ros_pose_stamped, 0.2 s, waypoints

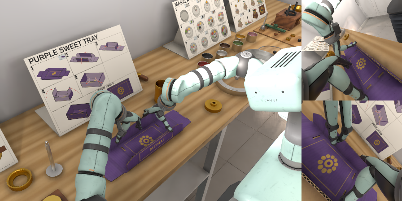R 520 -71 26, -27 1 -96, 96 -3 -27, 81, tips 13 -32 89, 18 109 90, 3 111 91. L 534 65 79, 8 5 -100, 1 100 5, 81, tips 13 10 103, 18 -89 104, 3 -88 105. Base. Camera 45 518 784, 51 -58 -64, -73 -69 4
right_pose: {position: {x: 0.5201, y: -0.0707, z: 0.0263}, orientation: {x: -0.710, y: -0.691, z: 0.092, w: 0.099}}
right_gripper: {position: 0.0806}
right_thumb: {thumb_x: 0.0129, thumb_y: -0.0317, thumb_z: 0.0886}
right_index: {index_x: 0.0181, index_y: 0.1095, index_z: 0.0899}
right_middle: {middle_x: 0.0033, middle_y: 0.1108, middle_z: 0.0908}
left_pose: {position: {x: 0.5342, y: 0.0653, z: 0.0792}, orientation: {x: 0.006, y: 0.999, z: 0.026, w: 0.037}}
left_gripper: {position: 0.0806}
left_thumb: {thumb_x: 0.0130, thumb_y: 0.0097, thumb_z: 0.1033}
left_index: {index_x: 0.0178, index_y: -0.0892, index_z: 0.1042}
left_middle: {middle_x: 0.0034, middle_y: -0.0883, middle_z: 0.1055}
base: {forward: 0.0000, left: 0.0000, turn_left: 0.000}

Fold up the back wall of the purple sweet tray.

right_pose: {position: {x: 0.5209, y: -0.0712, z: 0.0164}, orientation: {x: -0.712, y: -0.691, z: 0.085, w: 0.088}}
right_thumb: {thumb_x: 0.0138, thumb_y: -0.0278, thumb_z: 0.0925}
right_index: {index_x: 0.0179, index_y: 0.1082, index_z: 0.0905}
right_middle: {middle_x: 0.0033, middle_y: 0.1102, middle_z: 0.0905}
left_pose: {position: {x: 0.5524, y: 0.1111, z: 0.0815}, orientation: {x: 0.003, y: 0.999, z: 0.050, w: 0.018}}
left_gripper: {position: 0.0801}
left_thumb: {thumb_x: 0.0127, thumb_y: 0.0103, thumb_z: 0.1040}
left_index: {index_x: 0.0178, index_y: -0.0891, index_z: 0.1043}
left_middle: {middle_x: 0.0034, middle_y: -0.0895, middle_z: 0.1050}
base: {forward: -0.0001, left: 0.0000, turn_left: 0.000}
